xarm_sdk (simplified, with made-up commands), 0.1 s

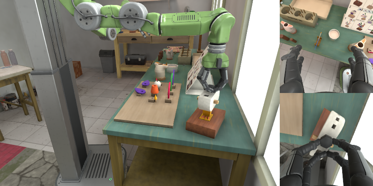R 661 -305 183, 1 0 -100, 100 -4 1, 23, tips 18 -20 145, 18 20 145, -18 5 141, -18 -5 141. L 409 551 300, 57 2 -82, 4 -100 0, 126, tips 18 74 147, 18 -74 147, -18 -74 147, -18 74 147. Base. Camera 399 -1003 490, -4 91 -41, 100 2 -4
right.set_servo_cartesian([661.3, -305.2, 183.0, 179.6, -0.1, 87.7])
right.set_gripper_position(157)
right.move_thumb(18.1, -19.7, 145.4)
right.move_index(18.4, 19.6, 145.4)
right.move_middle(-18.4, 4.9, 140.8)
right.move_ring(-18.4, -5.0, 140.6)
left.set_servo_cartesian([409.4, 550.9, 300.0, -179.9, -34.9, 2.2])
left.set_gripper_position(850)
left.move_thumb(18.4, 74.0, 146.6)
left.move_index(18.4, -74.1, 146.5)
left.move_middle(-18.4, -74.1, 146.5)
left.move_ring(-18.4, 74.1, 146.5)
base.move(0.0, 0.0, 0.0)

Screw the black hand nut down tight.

right.set_servo_cartesian([659.3, -304.6, 183.2, 179.7, -0.1, 82.5])
right.set_gripper_position(57)
right.move_thumb(18.1, 8.4, 132.3)
right.move_index(18.4, -19.4, 123.3)
right.move_middle(-18.4, -17.1, 126.8)
right.move_ring(-18.4, 17.1, 127.4)
left.set_servo_cartesian([409.3, 550.8, 300.2, -179.9, -35.0, 2.2])
base.move(-0.2, -0.1, 0.0)
